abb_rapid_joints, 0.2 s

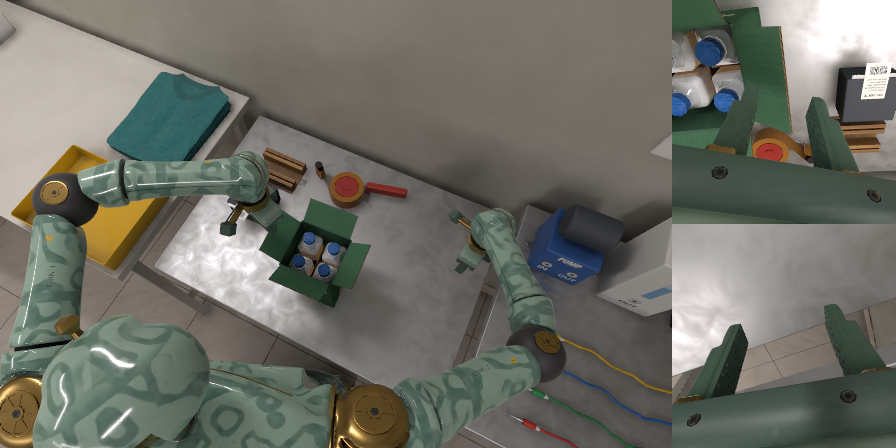R joints 66 66 -78 76 107 -85 156, 464 -500 865, 0 0 -100, 85 -53 0, 64. L joints 109 12 -104 91 132 -94 66, 454 5 1045, -1 0 -100, 63 78 -1, 39. Torso joints 361. Base. Camera 92 -203 1887, 40 5 -91, 7 -100 -2
T_ROB_R: MoveAbsJ [65.6,66.4,-78.3,75.8,106.9,-84.7,155.8], vmax, fine, tool0;
T_ROB_R: g_MoveTo 63.9;
T_ROB_L: MoveAbsJ [108.9,11.6,-103.9,90.9,131.6,-94.1,65.6], vmax, fine, tool0;
T_ROB_L: g_MoveTo 39.4;
Set_torso [360.5];
Set_base [0.0,0.0,0.0];

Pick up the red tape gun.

T_ROB_R: MoveAbsJ [65.7,66.2,-78.3,75.7,106.9,-84.8,155.9], vmax, fine, tool0;
T_ROB_L: MoveAbsJ [108.8,11.6,-103.9,90.9,131.6,-94.1,65.6], vmax, fine, tool0;
Set_base [20.1,10.6,3.6];
